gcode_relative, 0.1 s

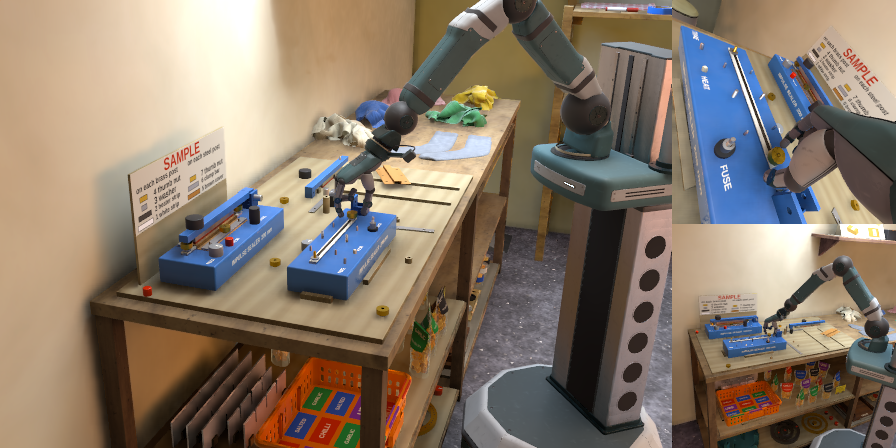R 649 -9 97, 1 0 -100, 100 -4 1, 24, tips 15 20 124, 15 74 125, 6 44 74. Base. Camera 1187 1494 701, -29 -88 -37, -95 31 1

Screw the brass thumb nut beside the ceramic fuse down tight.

G91 G1 X0.3 Y0.9 Z-0.1 A-0.3 B0.1 C0.5 S24.1
